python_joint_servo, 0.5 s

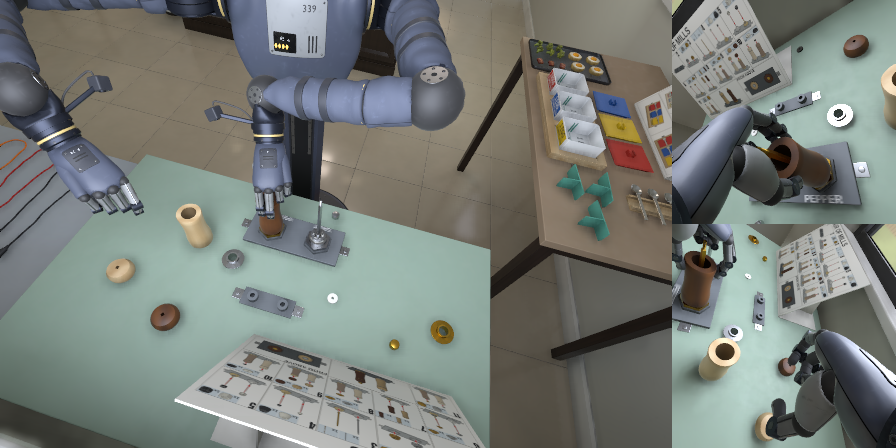R joints 94 80 -98 114 102 -50 -21, 471 -303 192, 0 0 -100, 65 76 0, 29, tips 16 16 107, 16 78 107, 6 43 74, -10 40 66, -21 39 59. L joints 91 4 -107 117 51 -94 122, 403 -56 127, 0 1 -100, -100 -9 0, 44, tips 15 -17 124, 24 -76 125, 6 -77 125, -10 -40 63, -21 -40 57. Torso joints 770. Base. Camera 847 41 711, -55 8 -83, 1 100 9
right.servo_j([1.635, 1.396, -1.715, 1.982, 1.773, -0.879, -0.370])
right.gripper.move(0.029)
right.move_thumb(0.016, 0.016, 0.107)
right.move_index(0.016, 0.078, 0.107)
right.move_middle(0.006, 0.043, 0.074)
right.move_ring(-0.010, 0.040, 0.066)
right.move_little(-0.021, 0.039, 0.059)
left.servo_j([1.581, 0.074, -1.872, 2.045, 0.886, -1.643, 2.133])
left.gripper.move(0.044)
left.move_thumb(0.015, -0.017, 0.124)
left.move_index(0.024, -0.076, 0.125)
left.move_middle(0.006, -0.077, 0.125)
left.move_ring(-0.010, -0.040, 0.063)
left.move_little(-0.021, -0.040, 0.057)
torso.move(0.770)
base.move(0.000, 0.000, 0.000)

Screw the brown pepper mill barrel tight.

right.servo_j([1.633, 1.396, -1.716, 1.981, 1.773, -0.877, -0.372])
right.move_thumb(0.015, 0.016, 0.107)
left.servo_j([1.744, 0.334, -2.046, 2.100, 0.848, -0.761, 1.179])
left.gripper.move(0.029)
left.move_thumb(0.016, -0.037, 0.120)
left.move_index(0.023, -0.065, 0.123)
left.move_middle(0.006, -0.065, 0.122)
left.move_ring(-0.010, -0.040, 0.058)
left.move_little(-0.021, -0.040, 0.054)
